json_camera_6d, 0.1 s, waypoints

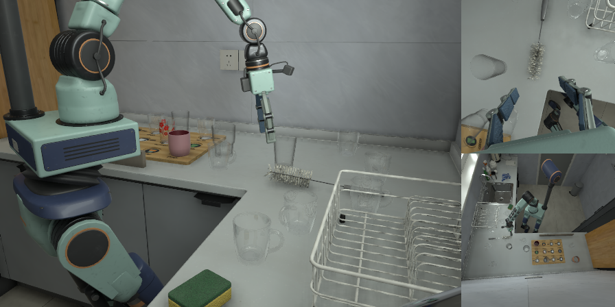R 104 -61 1072, 17 93 33, 9 32 -94, 100. Base. Camera 447, -1 -95 -31
{"arm": {"position": [0.104, -0.061, 1.072], "rotation": [0.982, -0.188, 0.030, 0.090, 0.317, -0.944], "gripper": 0.100}, "base": [0.000, 0.000, 0.000]}

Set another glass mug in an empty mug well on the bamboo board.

{"arm": {"position": [0.114, -0.051, 1.045], "rotation": [0.979, -0.201, 0.034, 0.098, 0.314, -0.944], "gripper": 0.100}, "base": [0.001, 0.000, -0.001]}
